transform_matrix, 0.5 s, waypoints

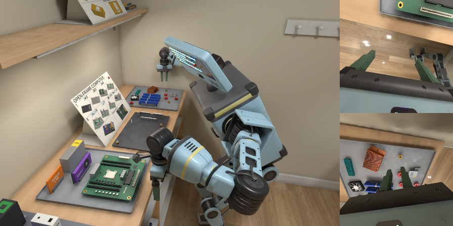R 302 -689 110, 0 0 -100, -100 -4 0, 23. L 430 363 106, -1 0 -100, -34 -94 0, 110. Base. Camera 491 1002 786, -12 -86 -50, -99 13 2
right matrix: 0.036 -0.999 0.002 0.302 -0.999 -0.036 0.002 -0.689 -0.002 -0.002 -1.000 0.110; gripper: 0.023
left matrix: 0.942 -0.337 -0.010 0.430 -0.337 -0.942 0.000 0.363 -0.009 0.003 -1.000 0.106; gripper: 0.110
base: 0.000 0.000 0.000

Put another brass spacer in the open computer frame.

right matrix: 0.035 -0.999 0.000 0.296 -0.999 -0.035 0.002 -0.693 -0.002 0.000 -1.000 0.094; gripper: 0.034
left matrix: 0.942 -0.337 -0.008 0.431 -0.337 -0.942 0.000 0.363 -0.008 0.003 -1.000 0.106
base: 0.000 0.000 0.001
